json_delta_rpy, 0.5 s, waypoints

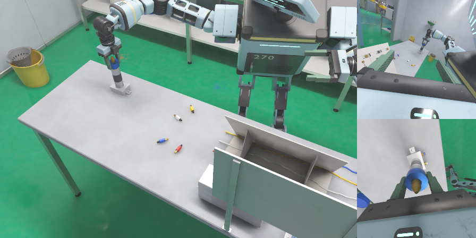R 233 -771 174, 0 0 -100, -88 47 0, 51. L 430 70 381, -1 -100 -7, -99 0 14, 110. Camera 1354 -199 1073, -66 -16 -74, -17 98 -6

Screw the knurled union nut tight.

{"right": {"position": {"x": 1.0, "y": -0.5, "z": 0.0}, "rotation": {"roll": 0.6, "pitch": -0.2, "yaw": -47.1}, "grip": 0.37}, "left": {"position": {"x": 0.1, "y": -0.3, "z": 0.0}}}
